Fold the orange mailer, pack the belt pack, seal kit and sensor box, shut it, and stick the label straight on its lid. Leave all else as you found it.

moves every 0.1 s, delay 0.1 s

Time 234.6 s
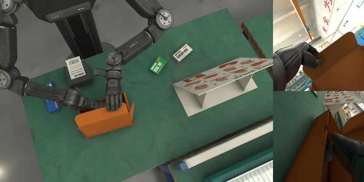C572 R453776310505596473600498509039t512514605i517566605m503565605r490566602l477567592e358720336 L473714301500552415496585552000t514464602i518452606m503454605r489457603l477456592e527713402

Rt507495501 L500533503491500500500t499500500i500502499m500502499r501502499l500501500
L501535503495500500500t500501500i500499500m500501500r501501499l500499500
Ri503504501 L502534502501500501500t500501500i500497501m500499500r500501499
L503531500506500501500t500499499i500499500m500501499r500503499
L503528499509500501500t500499499i500499500m500501499r500503499l500498500
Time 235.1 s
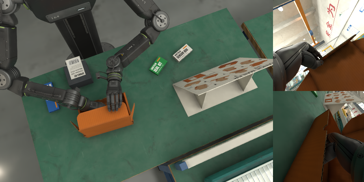C572 R453776309504596473600498509040t512514604i517566605m503565605r490566602l477567592e359720336 L473724303500544410497590544006t513468604i518450606m502450606r488452604l477455592e524721407

L503525498510500501500t500500499i500496500m500501498r501502499l500495500
Rt507494501 L503521497509500501500t500507499i500489499m501495497r501495496l500487500
Ri503503502 Lt500511500i500489499m501494497r502494496l500488500
Lt500511500i500493500m501495498r502494496
Rt507494500 Lt500506501i500498500m501497499r502497497l500493500
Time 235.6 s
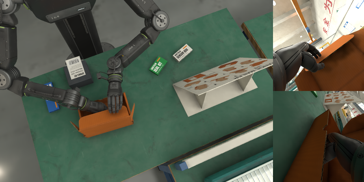C572 R453775309505596473600497509040t512513605i517565606m503565605r490566602l477567592e358720336 L473730304500551414497586551029t513480604i518440605m503438605r489439603l477443592e524722408

Ri503505501 Lt500500501m501500499r501499497
Lm501503500r500501500
Ri504506500 Lt500498500m501504500r499502502
Rt506496501 L501501498502499501500t500504500i500496500m501501500r499497502l500495500
L501491504504496499500t500507500i500493500m500498500r499494501l500493500e505492497
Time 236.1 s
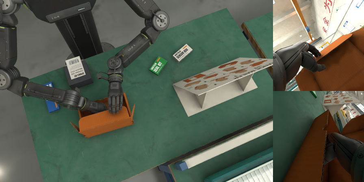C572 R453776309506596473600496509040t512512604i518565605m503565605r490566602l477567592e358720336 L473730304500552415497585552033t513482605i518439605m504435605r490437602l477437592e524722408

R496515500 L502479513506494498500t500503500i500497500m499500500r500497500l500497500e511486498
R495502501i503505501 L506469527507495497500t500504500i500496500m499498500r500496500l500497500
R493484503e490490495 L513464538507497498500r500498500
R491461505 L527464544509501501500t500505500i500495500m500496501r500496500l500496500
R490439508500501500500t503495500i501503500m500502500r500501500l500502500 L540466545512504503500t500503500i500498500m500499501r500499500
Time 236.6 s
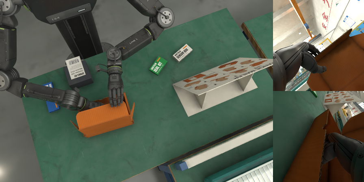C572 R452775309504597474600498509045t516510605i520570606m503565605r490566602l477567592e357719335 L476722311505558419495581558045t512489605i518431605m504431605r489431602l477430592e529717410

R482427510501504498500t497501500i498498500 L551470543516506505500t500506500i500495500m500495500r500495500l500496500
R474429510503507495500t495501499i497499499m500503499r500503500l500503500 L558474539519508506500t500503500i500498500m500498500r500498500
R464440507505512492500m500502500 L562477535522508507500t500507500i500494500m500493500r500493500l499494498
R456452505507517489500t498498499i499502499m500504500r500504500 L563477532522508507500t500503500i500498500m500497500r500497500l500497499
R452462504508519488500t499498500l500502500 L562478531522508508500t500508500i500493500m500493500r500493500l500494498
